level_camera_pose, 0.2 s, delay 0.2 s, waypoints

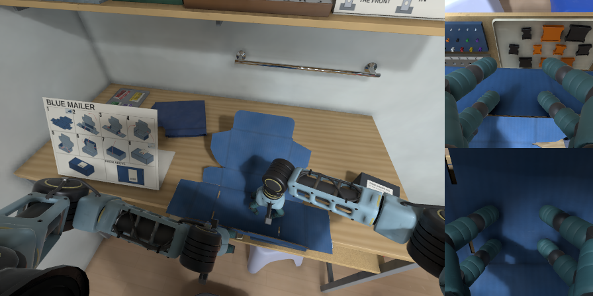R 146 649 291, 1 100 4, -97 0 25, 35, tips 18 -25 131, 19 26 131, -19 26 131, -19 -26 131. L -15 611 190, 12 92 38, -97 3 24, 39, tips 19 28 131, 19 -27 131, -19 -27 131, -19 27 131. Base. Camera 1497, 0 75 66, 100 0 0
R536662323501600504403500525035t500500500i500500500m500500500r500500500 L496653298512592538403503524039t500500500i500500500m500500500r500500500 B500500500

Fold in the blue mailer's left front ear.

R537664323501600505403500525034t500502501i500500501 L469657300525596515405521525042t500501500i500498500m500497500r500502500 B500501500
